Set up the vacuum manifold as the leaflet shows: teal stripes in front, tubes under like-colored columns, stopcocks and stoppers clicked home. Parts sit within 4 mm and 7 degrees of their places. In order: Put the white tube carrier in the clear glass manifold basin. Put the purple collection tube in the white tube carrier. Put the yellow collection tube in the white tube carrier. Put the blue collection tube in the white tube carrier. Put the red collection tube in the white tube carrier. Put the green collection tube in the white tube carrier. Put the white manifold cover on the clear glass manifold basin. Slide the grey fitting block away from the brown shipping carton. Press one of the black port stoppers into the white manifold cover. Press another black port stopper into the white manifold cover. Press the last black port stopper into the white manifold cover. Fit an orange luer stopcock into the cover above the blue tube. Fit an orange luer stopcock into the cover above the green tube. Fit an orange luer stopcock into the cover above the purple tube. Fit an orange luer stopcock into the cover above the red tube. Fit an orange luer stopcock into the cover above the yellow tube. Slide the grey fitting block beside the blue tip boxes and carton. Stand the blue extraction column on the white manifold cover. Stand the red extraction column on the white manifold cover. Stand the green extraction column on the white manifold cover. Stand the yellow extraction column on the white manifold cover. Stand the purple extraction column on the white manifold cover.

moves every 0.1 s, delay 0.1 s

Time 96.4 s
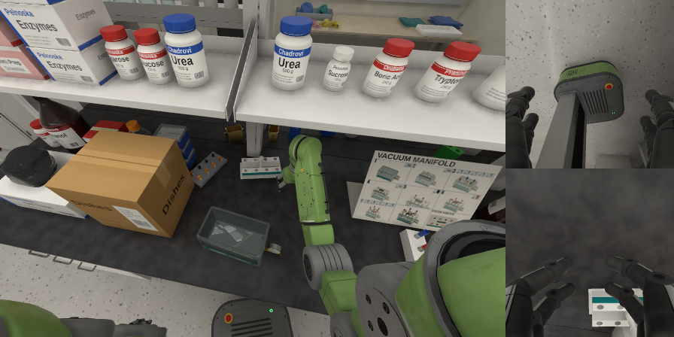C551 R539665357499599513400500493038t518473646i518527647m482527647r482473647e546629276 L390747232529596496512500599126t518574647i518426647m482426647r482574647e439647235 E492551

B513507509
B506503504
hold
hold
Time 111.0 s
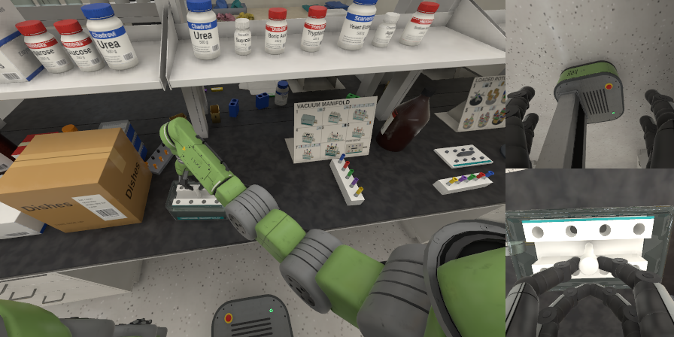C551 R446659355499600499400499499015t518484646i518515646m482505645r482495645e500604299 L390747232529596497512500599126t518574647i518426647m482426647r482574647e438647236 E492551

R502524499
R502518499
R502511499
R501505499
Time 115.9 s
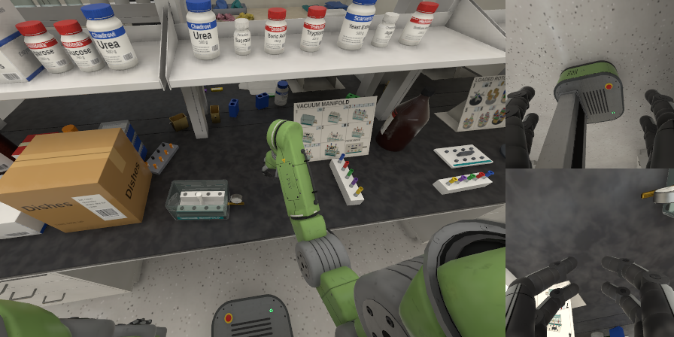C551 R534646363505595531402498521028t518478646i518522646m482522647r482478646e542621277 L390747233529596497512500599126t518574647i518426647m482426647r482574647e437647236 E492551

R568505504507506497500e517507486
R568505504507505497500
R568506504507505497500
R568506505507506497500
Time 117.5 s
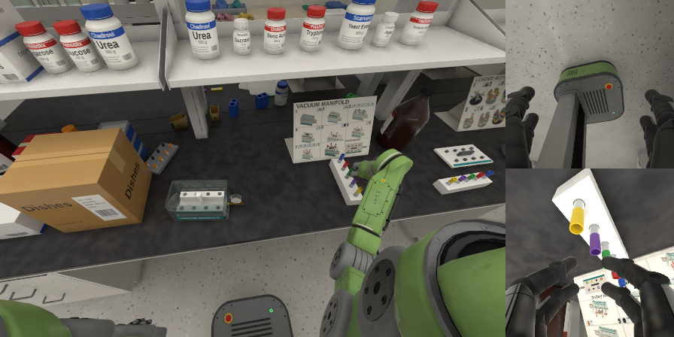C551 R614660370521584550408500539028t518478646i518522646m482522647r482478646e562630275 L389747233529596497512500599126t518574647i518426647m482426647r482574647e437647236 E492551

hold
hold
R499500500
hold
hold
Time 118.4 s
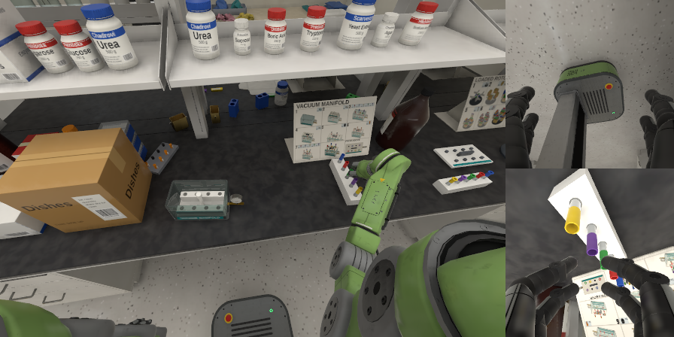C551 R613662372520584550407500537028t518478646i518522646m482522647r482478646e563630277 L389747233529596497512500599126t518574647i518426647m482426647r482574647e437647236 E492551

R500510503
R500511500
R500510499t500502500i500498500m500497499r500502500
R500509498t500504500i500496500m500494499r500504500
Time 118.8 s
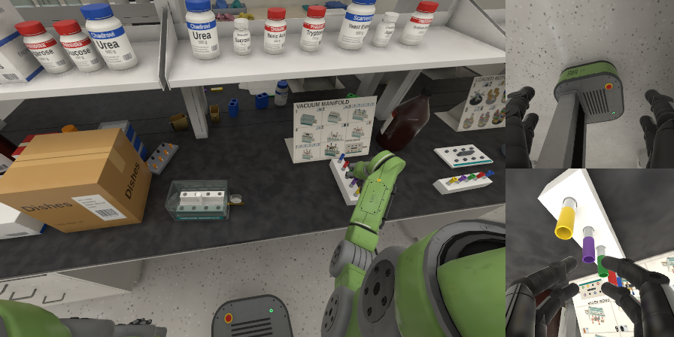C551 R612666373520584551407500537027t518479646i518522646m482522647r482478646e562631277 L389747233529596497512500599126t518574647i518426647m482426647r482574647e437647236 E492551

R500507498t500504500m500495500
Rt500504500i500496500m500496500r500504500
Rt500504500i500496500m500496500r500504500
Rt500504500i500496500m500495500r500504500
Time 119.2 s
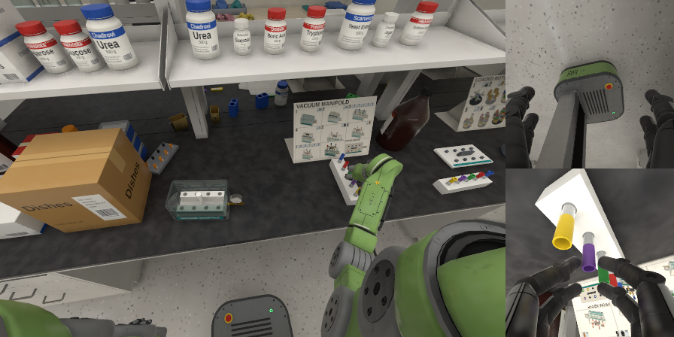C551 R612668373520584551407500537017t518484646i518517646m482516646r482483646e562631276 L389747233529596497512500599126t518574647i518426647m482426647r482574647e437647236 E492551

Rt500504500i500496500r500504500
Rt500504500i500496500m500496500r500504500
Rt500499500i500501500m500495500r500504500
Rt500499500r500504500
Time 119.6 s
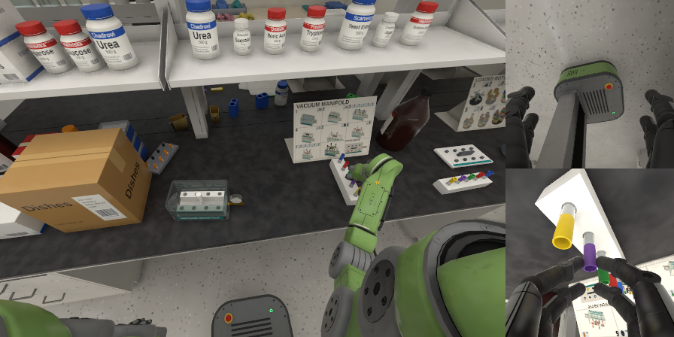C551 R613668373520584551407500537013t518486647i518515647m482511646r482488646e562631276 L389747233529596497512500599126t518574647i518426647m482426647r482574647e437647236 E492551

Rm500495500r500504500
Rm500495500r500504500
Rr500504500
R500496499r500505500
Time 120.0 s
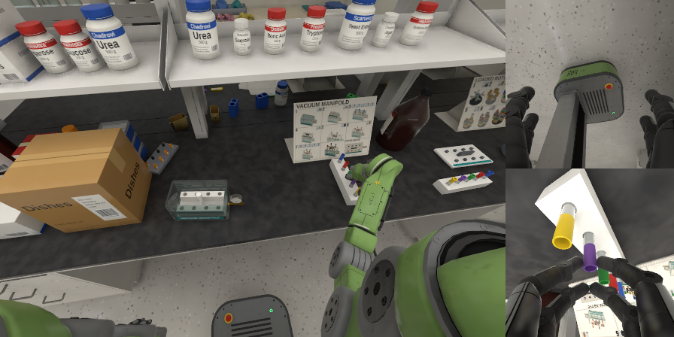C551 R612668373520584551407500537015t518485647i518516647m482506647r482492647e562631276 L389747233529596497512500599126t518574647i518426647m482426647r482574647e437647236 E492551

R500492499t500504499i500496499m500496498r500504498
R500486499t500508497i500489496m500489495r500510495
R500480499t500502500i500499500m500498500r500503500
R501472499t500503499i500495499m500493498r500507498
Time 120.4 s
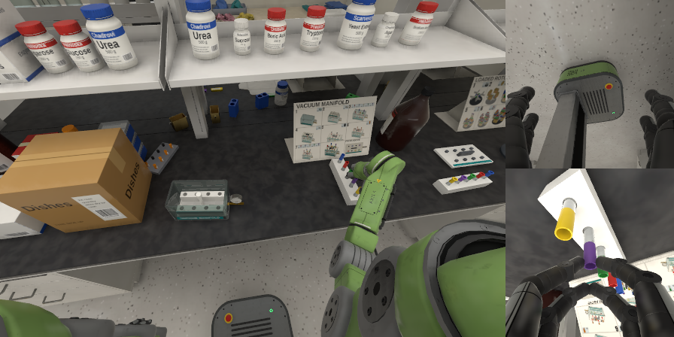C551 R612663373520584551407500537011t518487646i518515646m482505647r482493647e563630277 L389747233529596497512500599126t518574647i518426647m482426647r482574647e437647236 E492551

R500469499t500508497i500489496m500487494r500513494
R500479499t500511495i500483493m500482490r500518491
R500492499i500484493r500517491
Rt500511495i500484493m500482491r500518491
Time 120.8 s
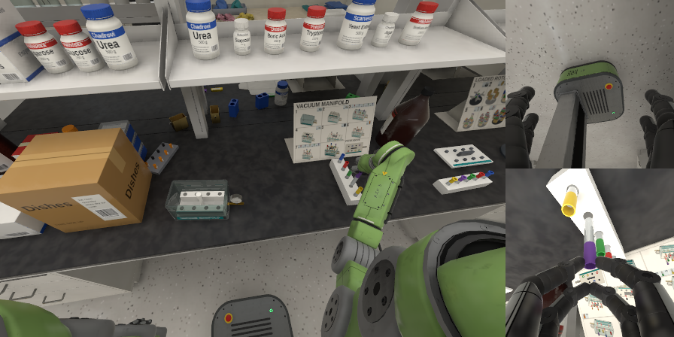C551 R612655373520584551407500537010t518488646i518514646m482505647r482494647e564628279 L389747233529596497512500599126t518574647i518426647m482426647r482574647e437647236 E492551

hold
R498498499
R485491498
R469483498
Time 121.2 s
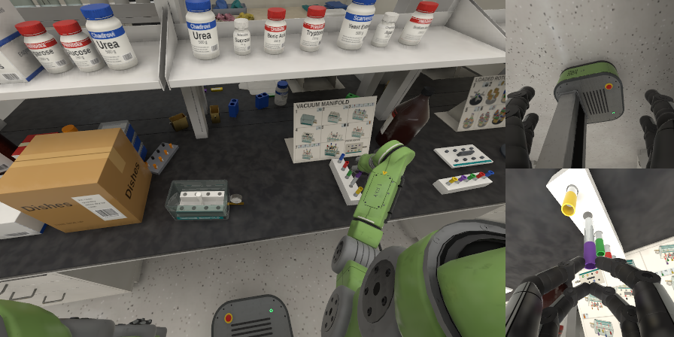C551 R608652373520584551407500537010t518488646i518514646m482505647r482494647e562628278 L389747233529596497512500599126t518574647i518426647m482426647r482574647e437647236 E492551

R452479496e481498491
R441479494500501500500e478497487 Le498498500
R435481492500502500500
R433484490
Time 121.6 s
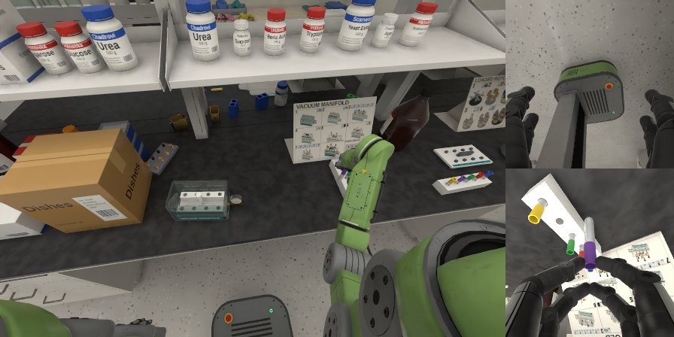C551 R584645371521584551408500539010t518488646i518514646m482505647r482494647e554627274 L390747233529596497512500599126t518574647i518426647m482426647r482574647e437647236 E492551

R432486490500502501500
R432488490500502501500
R433489489
R433489488500501501500
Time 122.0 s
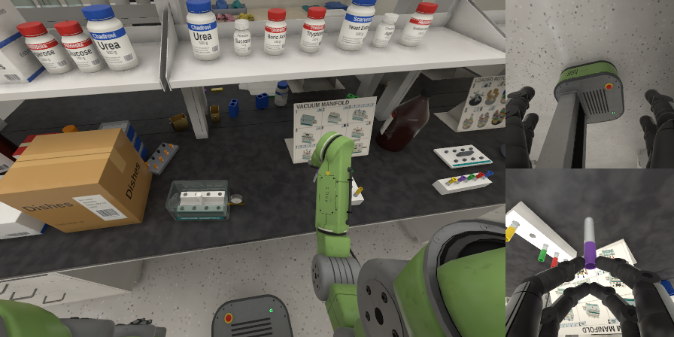C551 R560640367522583550409500541010t518488646i518514646m482505647r482494647e547627269 L390747233529596497512500599126t518574647i518426647m482426647r482574647e437647236 E492551

R432490488500502501500
R431491488
R431492487500502500500e482490503 Le500501500
R432492486e480489506
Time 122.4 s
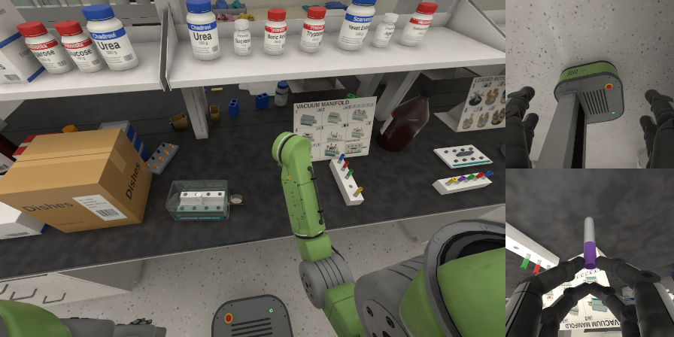C551 R531637363524583550410500544010t518488646i518514646m482505647r482494647e540625270 L390747233529596497512500599126t518574647i518426647m482426647r482574647e437647236 E492551

R433493486500501501500e476489508
R433494486500501501500e474488509 Le499499500
R433495485500502501500e471487510
R433495484500502501500e468485509 Le500501500
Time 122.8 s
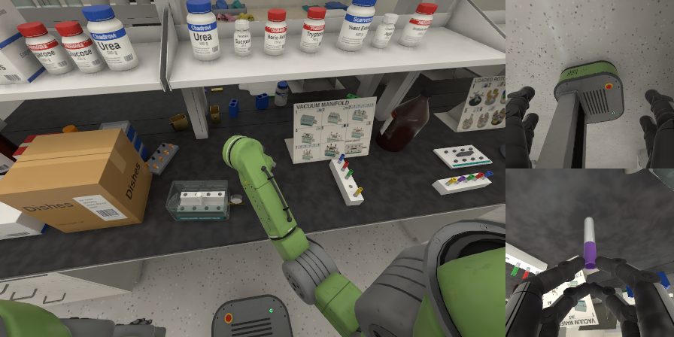C551 R503634357526583550411500546010t518488646i518514646m482505647r482494647e529620273 L390748233529596497512500599126t518574647i518426647m482426647r482574647e437647236 E492551

R433495483
R434496482500501501500
R435497481500501501500
R437499481500501501500
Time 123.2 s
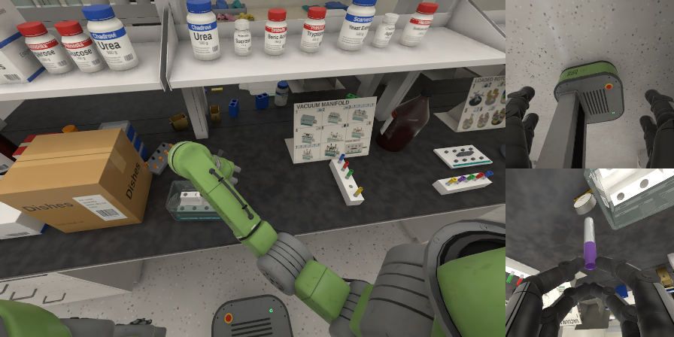C551 R475633350527583549413500548010t518488646i518514646m482505647r482494647e514613276 L390747233529596497512500599126t518574647i518426647m482426647r482574647e438647236 E492551

R447502482
R459504485
R478503490
R493501496
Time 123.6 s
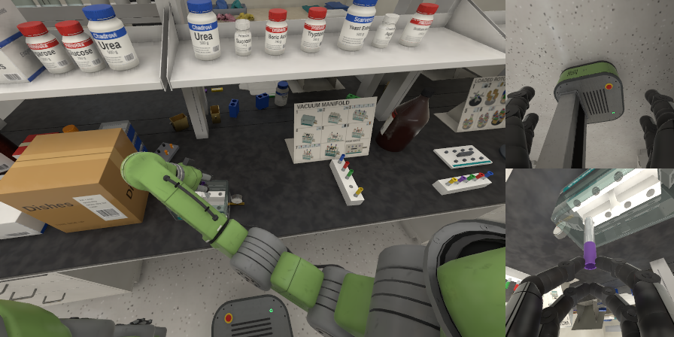C551 R457634344527583549413500549010t518488646i518514646m482505647r482494647e503609277 L390748233529596497512500599126t518574647i518426647m482426647r482574647e438647236 E492551

R502500499
hold
hold
hold
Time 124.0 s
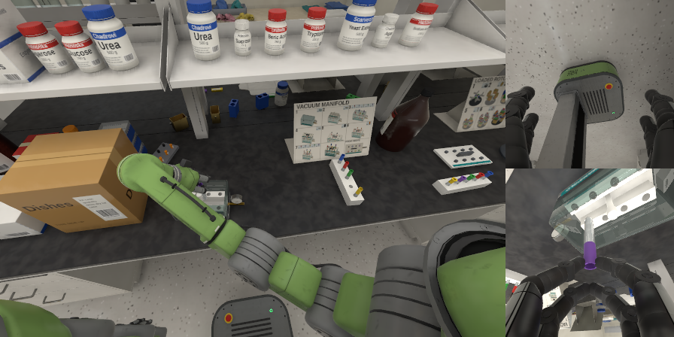C551 R457634344526583549413499549010t518488646i518514646m482505647r482494647e502609277 L390747233529596497512500599126t518574647i518426647m482426647r482574647e438647236 E492551

hold
R502499500
hold
hold
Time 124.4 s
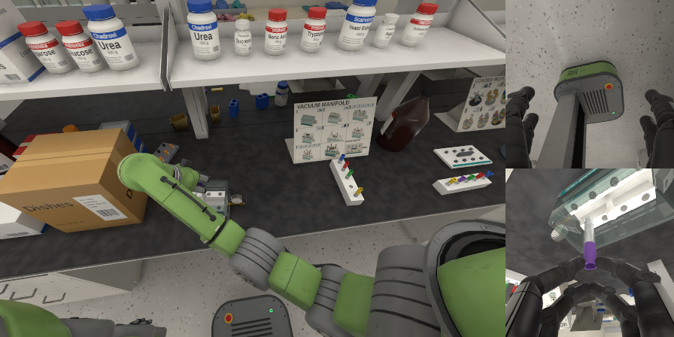C551 R457634344526583549413499549010t518488646i518514646m482505647r482494647e503610277 L390747233529596497512500599126t518574647i518426647m482426647r482574647e438647236 E492551

hold
hold
R510500514
R518501529
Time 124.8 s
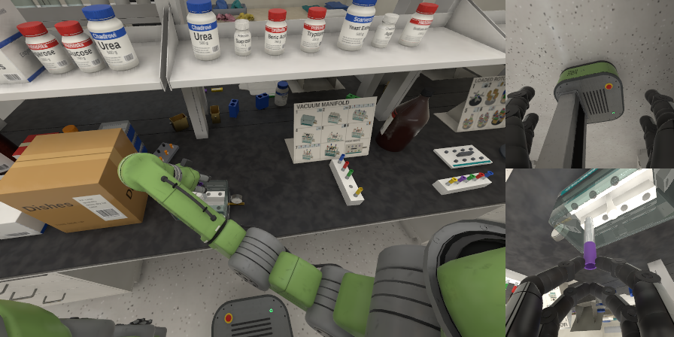C551 R460634349526583549413499549010t518488646i518514646m482505647r482494647e503610278 L390748233529596497512500599126t518574647i518426647m482426647r482574647e438647237 E492551

R522503537500501500500
R521507535
R515519524501500500500
R508531511
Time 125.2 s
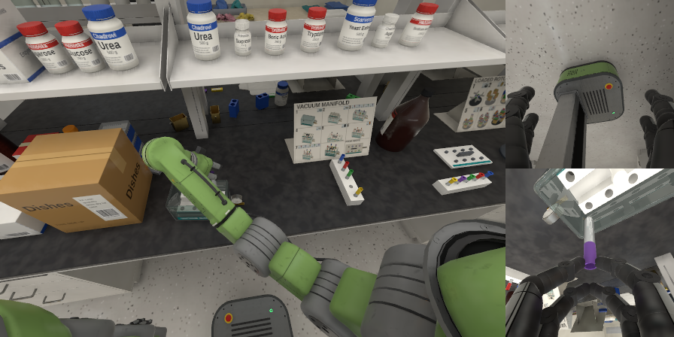C551 R466638360527583548413499550010t518488646i518514646m482505647r482494647e506612284 L390747233529596497512500599126t518574647i518426647m482426647r482574647e438647236 E492551

R503538501
R502536498
R501527498
R501517499
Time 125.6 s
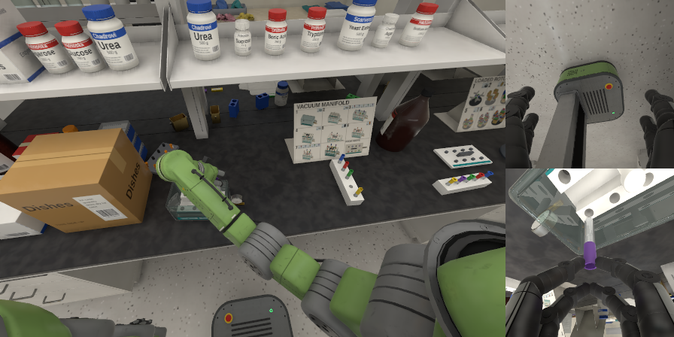C551 R467653361527583549413499549010t518488646i518514646m482505647r482494647e508619283 L390747233529596497512500599126t518574647i518426647m482426647r482574647e438647236 E492551

R501511499
R502510499
R502510499
R501510499
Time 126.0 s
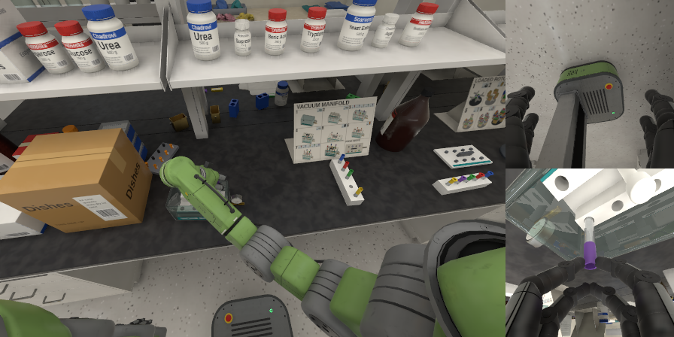C551 R467658361527583549413499549010t518488646i518514646m482505647r482494647e508621282 L390747233529596497512500599126t518574647i518426647m482426647r482574647e438647236 E492551

R501511499
R501510499
R501507499
hold
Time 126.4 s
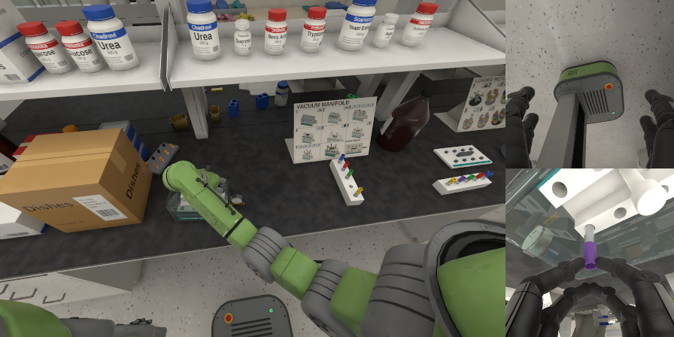C551 R466662361527583549413499549010t518488646i518514646m482505647r482494647e509623282 L390747233529596497512500599126t518574647i518426647m482426647r482574647e438647236 E492551

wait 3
Rt500508497i500488495m500487494r500513494
Rt500503499i500496498m500495498r500505498
Rt500499500i500501500m500501500r500499500
Rt500499500i500501500m500501500r500499500
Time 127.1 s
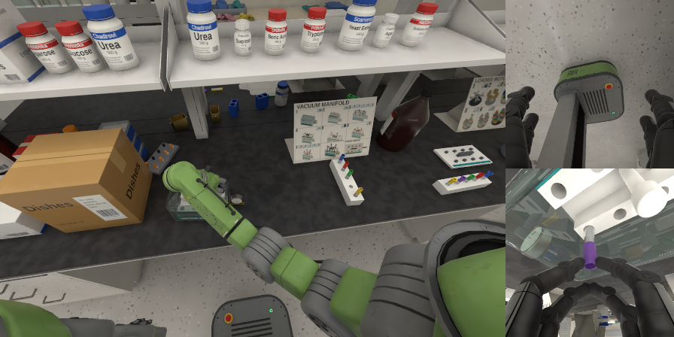C551 R466662361527583549413499549011t518488646i518515646m482505647r482493647e509623282 L390747233529596497512500599126t518574647i518426647m482426647r482574647e438647236 E492551

Rt500498500i500501500m500502500r500498500
Rt500498500i500502500r500498500
Rt500494500i500506500m500507500r500493500
Rm500511500r500490500
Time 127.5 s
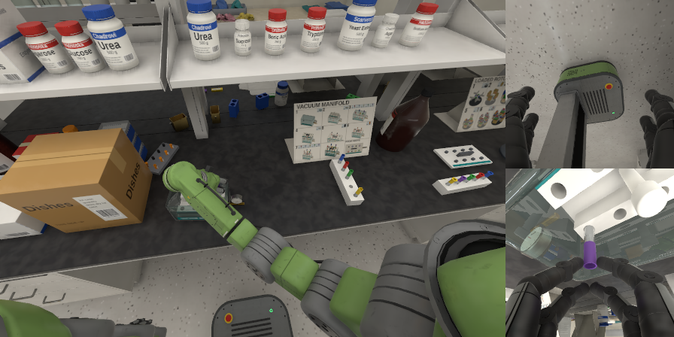C551 R466662361527583549413499549016t518485647i518517646m482508647r482491647e509623282 L390747233529596497512500599126t518574647i518426647m482426647r482574647e438647236 E492551

Rt500498500i500503500m500510499
Ri500499500
Ri500497500
R502497499i500498500m500501500
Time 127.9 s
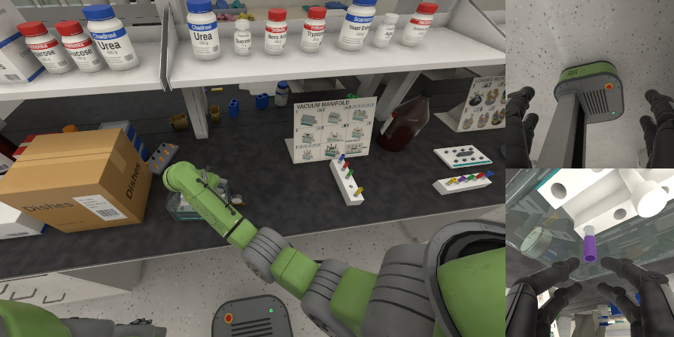C551 R466662361527583549413499549023t518482647i518520646m482518646r482482647e509623282 L390747233529596497512500599126t518574647i518426647m482426647r482574647e438647236 E492551

R502494499
R501489499
R501485499
R501481499
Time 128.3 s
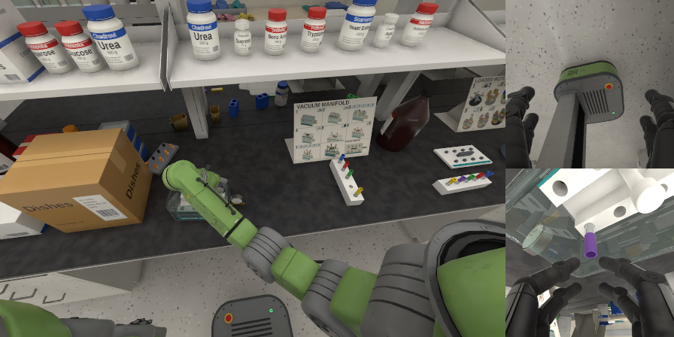C551 R466659361527583549413499549021t518482647i518519646m482518646r482481647e508621282 L390747233529596497512500599126t518574647i518426647m482426647r482574647e438647236 E492551

R501480499e498489502 Le499501500
R501486499
hold
hold
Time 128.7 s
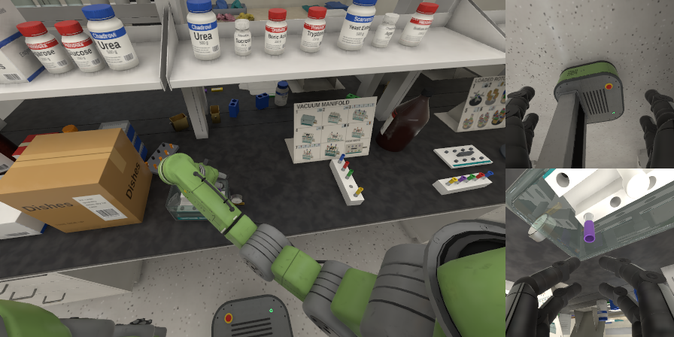C551 R466653361527583549413499549021t518482647i518519646m482518646r482481647e508619282 L390747233529596497512500599126t518574647i518426647m482426647r482574647e438647236 E492551

hold
R515493500t500496500i500503500m500504500r500497499
R532487500499499501500
R549485500496498502500t500497500m500503500r500497500
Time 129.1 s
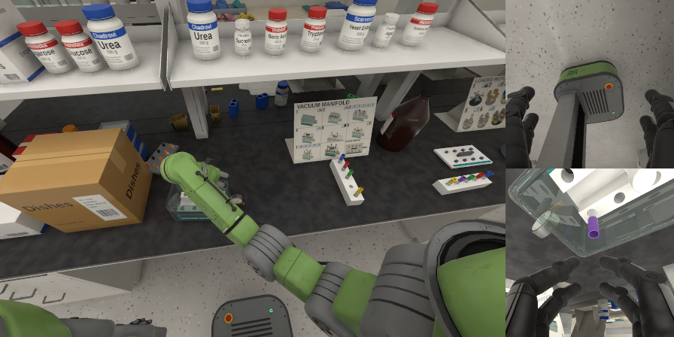C551 R475649361525584549412499548027t518478647i518521646m482521646r482479646e512620281 L390747233529596497512500599126t518574647i518426647m482426647r482574647e438647236 E492551

R559488500493497503500
R565492501492496503500
R567495501492496503500
R567497501492497503500
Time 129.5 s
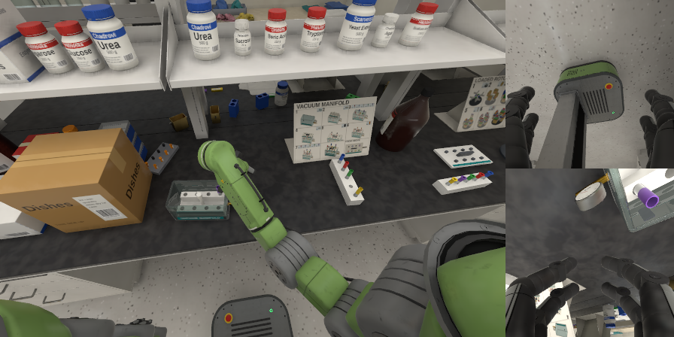C551 R497647361519589542410499544028t518478647i518522646m482522646r482478647e526623279 L390747233529596497512500599126t518574647i518426647m482426647r482574647e437647236 E492551

R567499502492497503500e531499494 Le499501500
R567500502492496503500e528497496
R568501501492496503500e526497498
R568502501492496502500e523495500 Le499499500
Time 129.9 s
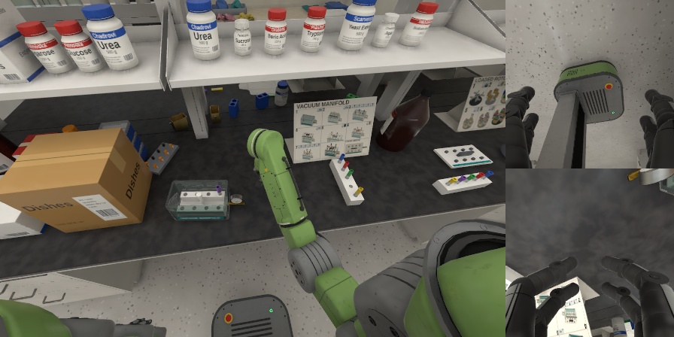C551 R524647362512594532408499538028t518478647i518522646m482522646r482478647e539623277 L390747233529596497512500599126t518574647i518426647m482426647r482574647e437647236 E492551

R567504500492496502500
R567504501492496502500
R566504501492497502500
R566505501492497502500
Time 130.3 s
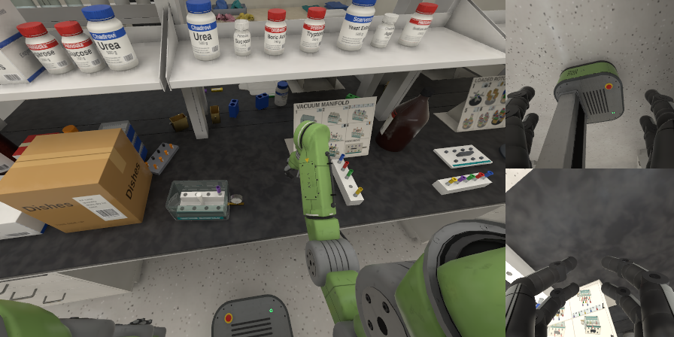C551 R551649363507597522406499533028t518478647i518522646m482522646r482478647e547620279 L390747233529596497512500599126t518574647i518426647m482426647r482574647e437647236 E492551

R565506501492496502500
R565507501492496501500
R565508501493496501500
R565509501493496501500
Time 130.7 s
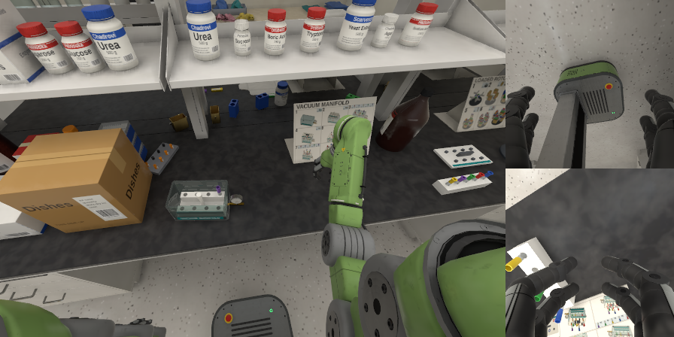C551 R578652363502599511404499527028t518478647i518522646m482522646r482478647e557615286 L390747233529596497512500599126t518574647i518426647m482426647r482574647e437647236 E492551

R565511501493497501500
R563513501493497501500
R559516501495497500500
R549518501497498499500
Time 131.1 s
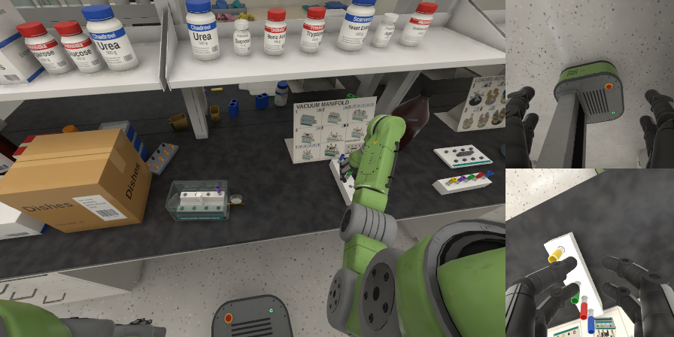C551 R604658363499600501403499523028t518478647i518522646m482522646r482478647e570610295 L389747233529596497512500599126t518574647i518426647m482426647r482574647e437647236 E492551

R537518500e518498508
R520510500e509499503
R506503499e502501500
Re499502499
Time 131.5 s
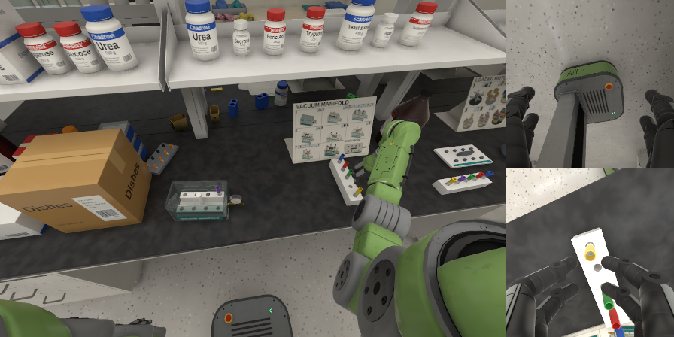C551 R614663363499600499402499522028t518478647i518522646m482522646r482478647e575609297 L389747233529596497512500599126t518574647i518426647m482426647r482574647e436647236 E492551

hold
R499499500
hold
hold
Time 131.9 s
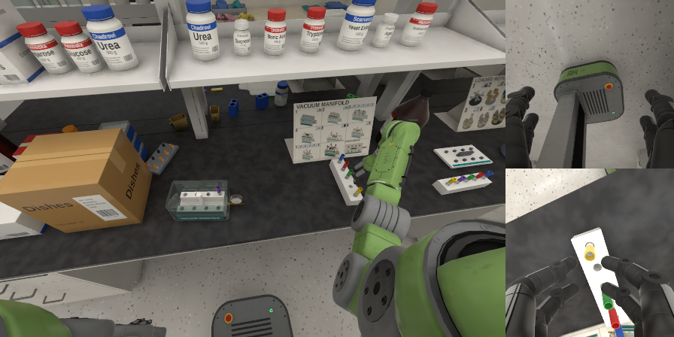C551 R614663363500600500402500522028t518478647i518522646m482522646r482478647e575609297 L389747233529596497512500599126t518574647i518426647m482426647r482574647e437647236 E492551

R499499500
hold
R499499499
hold
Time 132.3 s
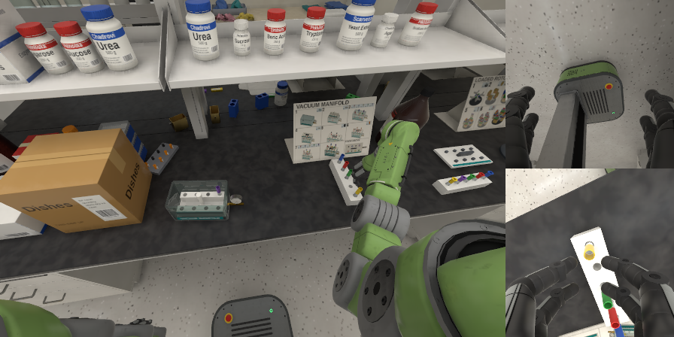C551 R614663363500600500402500522028t518478647i518522646m482522646r482478647e575609297 L389747233529596497512500599126t518574647i518426647m482426647r482574647e437647236 E492551

hold
R500508499
R500515498
R500517498
R500514499501501500500t500503500i500498500m500498500r500503500
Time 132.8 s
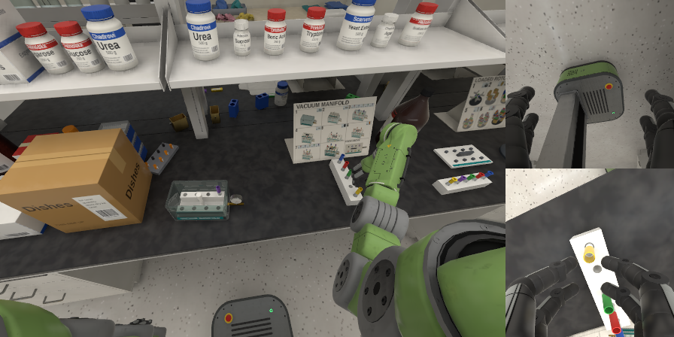C551 R614668363500600500402500522028t518478647i518522646m482522646r482478647e575612297 L389747233529596497512500599126t518574647i518426647m482426647r482574647e437647236 E492551

R500510499t500505500i500496500m500495500r500505500
R500506499t500505500i500496500r500505500
R500503499t500505500i500496500m500495500r500505500
Rt500505500i500496500m500495500r500505500
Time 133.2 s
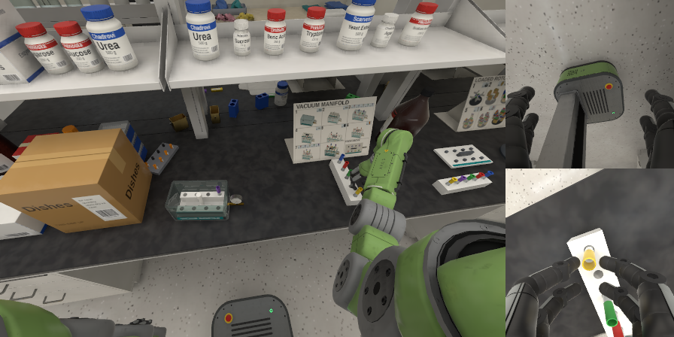C551 R614671363500600500403500523019t518483647i518518646m482518646r482483647e575613297 L389747233529596497512500599126t518574647i518426647m482426647r482574647e437647236 E492551

Rt500505500i500496500m500495500r500505500
Rt500505500i500496500m500495500r500505500
Rt500500499i500501500m500495500r500506500
Rt500499500m500495500r500506500
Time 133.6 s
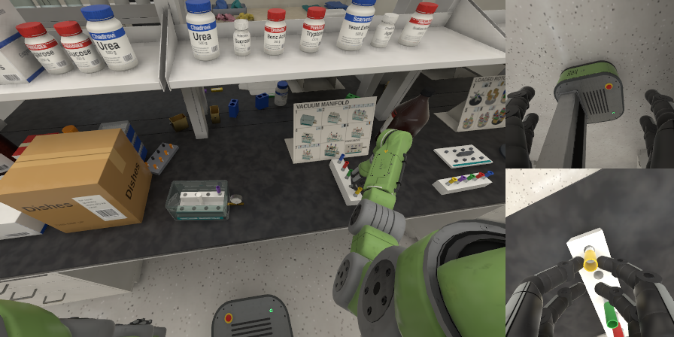C551 R614671363500600500403500523012t518488647i518516647m482512647r482488647e575613297 L389747233529596497512500599126t518574647i518426647m482426647r482574647e437647236 E492551

Rm500495500r500506500
Ri500499500m500495500r500505500
Rt500502499i500498499m500499499r500502499
Rt500507498i500491498m500493497r500508496
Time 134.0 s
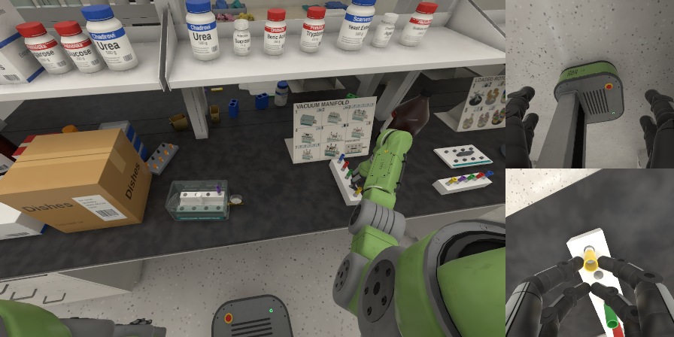C551 R614671363500600500403500523014t518486647i518516647m482508647r482494647e575613297 L389747233529596497512500599126t518574647i518426647m482426647r482574647e437647236 E492551

R500496499t500511496i500485495m500487494r500514493
R500491499t500512495i500483493m500483492r500517491
R500485498m500484492
R500480498i500483493
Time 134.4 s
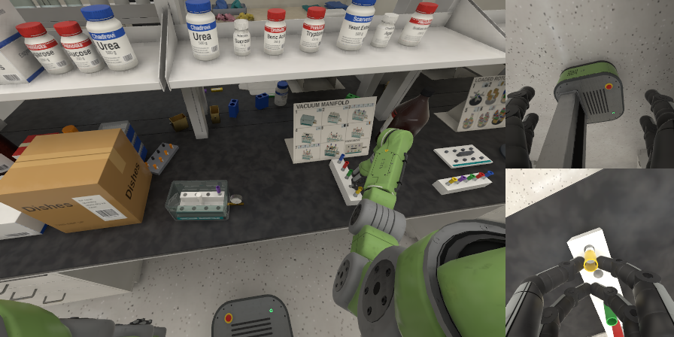C551 R614669363500600500403500523010t518489646i518514646m482506646r482495646e575612297 L389747233529596497512500599126t518574647i518426647m482426647r482574647e437647236 E492551

R500473499
R500470499
R500479499
R499491499
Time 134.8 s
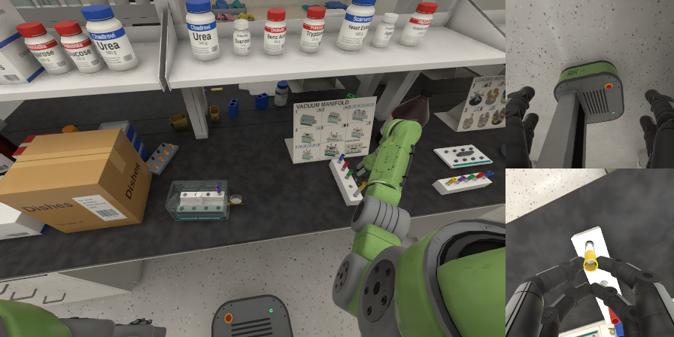C551 R614658363500600501403500523010t518489646i518514646m482506646r482495646e575608297 L389747233529596497512500599126t518574647i518426647m482426647r482574647e437647236 E492551

hold
hold
R500500499
hold
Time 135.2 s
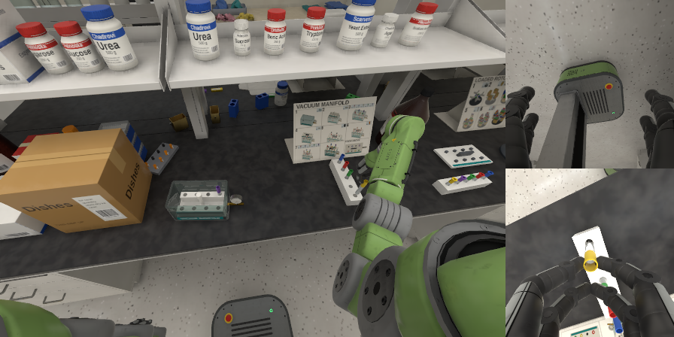C551 R614658363500600500403500523010t518489646i518514646m482506646r482495646e575607297 L389747233529596497512500599126t518574647i518426647m482426647r482574647e437647236 E492551

hold
R500499498
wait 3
R485496496
R469492493
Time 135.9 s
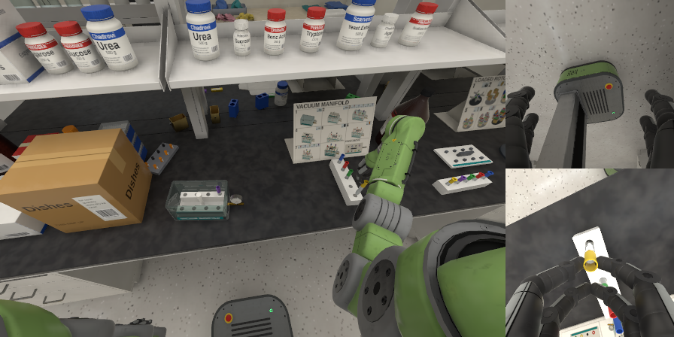C551 R612657363500600500403500523010t518489646i518514646m482506646r482495646e574608296 L389747233529596497512500599126t518574647i518426647m482426647r482574647e437647236 E492551

R453490492
R443490491500501501500e472502484 Le500501500
R436491492
R436491492499501501500
